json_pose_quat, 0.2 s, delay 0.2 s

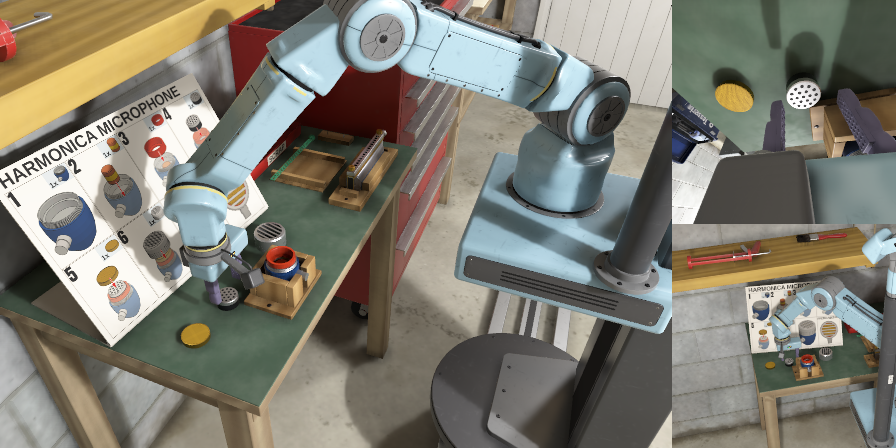R 522 404 41, 0 0 -100, -1 -100 0, 53. Base. Camera 90 904 667, 32 -72 -61, -92 -40 -1
{"arm": {"position": [0.522, 0.404, 0.041], "rotation": [0.002, 1.000, -0.004, -0.002], "gripper": 0.053}, "base": [0.000, 0.000, 0.000]}

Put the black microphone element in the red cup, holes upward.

{"arm": {"position": [0.522, 0.402, 0.028], "rotation": [0.001, 1.000, -0.004, -0.002]}}
